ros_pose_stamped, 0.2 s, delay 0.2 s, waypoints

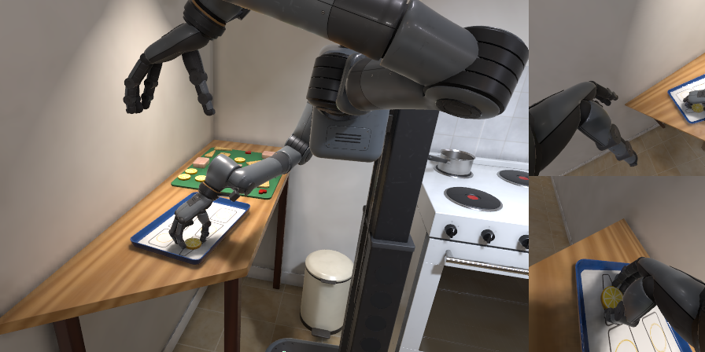R 432 112 21, -1 1 -100, 81 59 -1, 42, tips 17 16 123, 26 74 125, 6 74 124, -13 42 59. L 360 365 465, -1 0 -100, -100 0 1, 96, tips 17 13 122, 29 -106 123, 6 -107 125, -18 -107 121. Base. Camera 127 940 603, 12 -91 -40, -99 -15 5
right_pose: {position: {x: 0.4316, y: 0.1120, z: 0.0213}, orientation: {x: -0.454, y: -0.891, z: 0.000, w: 0.006}}
right_gripper: {position: 0.0420}
right_thumb: {thumb_x: 0.0166, thumb_y: 0.0158, thumb_z: 0.1234}
right_index: {index_x: 0.0260, index_y: 0.0745, index_z: 0.1250}
right_middle: {middle_x: 0.0056, middle_y: 0.0741, middle_z: 0.1243}
right_ring: {ring_x: -0.0134, ring_y: 0.0418, ring_z: 0.0590}
left_pose: {position: {x: 0.3603, y: 0.3645, z: 0.4647}, orientation: {x: 0.707, y: -0.707, z: -0.003, w: 0.001}}
left_gripper: {position: 0.0960}
left_thumb: {thumb_x: 0.0169, thumb_y: 0.0126, thumb_z: 0.1220}
left_index: {index_x: 0.0291, index_y: -0.1060, index_z: 0.1235}
left_middle: {middle_x: 0.0056, middle_y: -0.1069, middle_z: 0.1246}
left_ring: {ring_x: -0.0180, ring_y: -0.1070, ring_z: 0.1210}
base: {forward: 0.0000, left: 0.0000, turn_left: 0.000}

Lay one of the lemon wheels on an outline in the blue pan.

right_pose: {position: {x: 0.4317, y: 0.1114, z: 0.0201}, orientation: {x: -0.455, y: -0.891, z: -0.001, w: 0.007}}
right_gripper: {position: 0.0447}
right_thumb: {thumb_x: 0.0165, thumb_y: 0.0145, thumb_z: 0.1234}
right_index: {index_x: 0.0260, index_y: 0.0760, index_z: 0.1250}
right_middle: {middle_x: 0.0056, middle_y: 0.0759, middle_z: 0.1243}
right_ring: {ring_x: -0.0133, ring_y: 0.0418, ring_z: 0.0589}
left_pose: {position: {x: 0.3610, y: 0.3648, z: 0.4644}, orientation: {x: 0.708, y: -0.707, z: 0.000, w: 0.000}}
base: {forward: 0.0004, left: 0.0000, turn_left: -0.001}
